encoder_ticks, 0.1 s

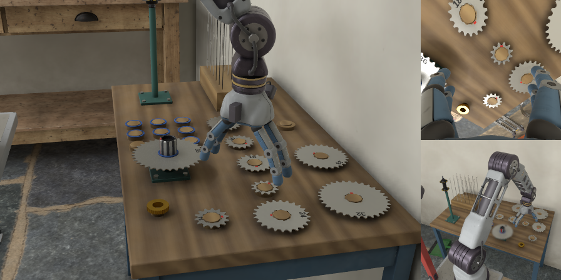R joints 13 38 103 1 39 34, 854 -120 73, 0 1 -100, 68 -73 -1, 126, tips 18 -79 144, 18 79 144, -18 79 144, -18 -79 144. Torso joints 320. Base. Camera 598 -937 519, 20 88 -42, 98 -22 1
2192,2478,3223,2057,2494,2433,126,18,-79,144,18,79,144,-18,79,144,-18,-79,144,320,0,0,2048

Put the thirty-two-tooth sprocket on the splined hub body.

2193,2511,3153,2047,2529,2746,126,18,-79,144,18,79,144,-18,79,144,-18,-79,144,320,0,0,2048
